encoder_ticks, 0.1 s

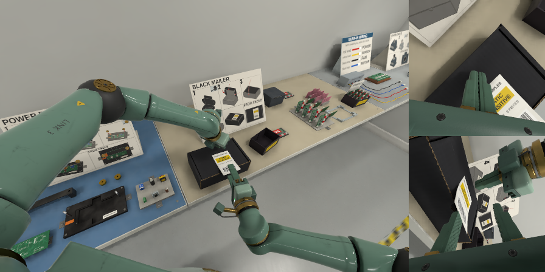R joints 41 28 -96 105 -29 -72 27, 438 -7 120, 90 40 -17, 14 12 98, 50. L joints 89 15 -120 75 84 -48 68, 576 64 104, 39 -15 -91, -35 -94 1, 0. Torso joints 445. Base. Camera 113 18 634, 68 16 -72, 23 -97 0
2520,2366,955,3242,1715,1228,2358,50,3060,2214,680,2899,3003,1501,2816,0,445,0,0,2048

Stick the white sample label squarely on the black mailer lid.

2512,2381,955,3274,1716,1211,2350,50,3057,2205,675,2916,2979,1498,2854,5,444,0,0,2048
